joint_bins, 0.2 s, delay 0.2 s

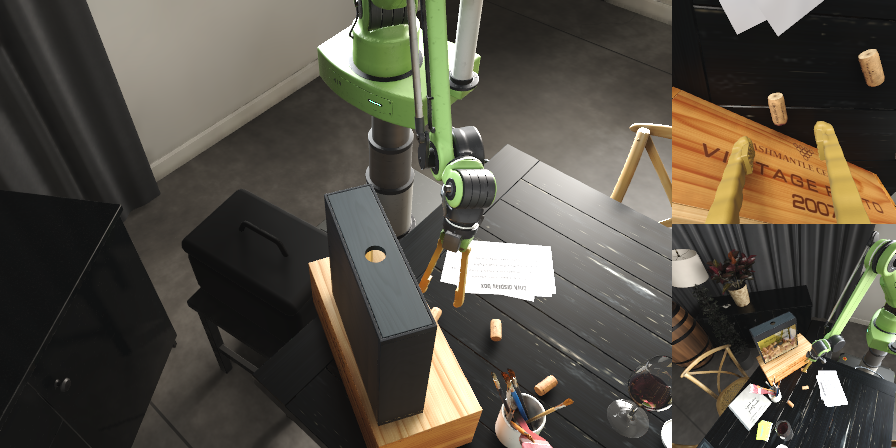R joints -56 42 156 -14 75 42, 484 538 100, 33 9 -94, -26 97 0, 64. Torso joints 328. Camera 1131 909 1186, -45 -47 -76, -69 72 -4

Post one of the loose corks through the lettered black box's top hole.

128 128 128 128 128 128 170 128
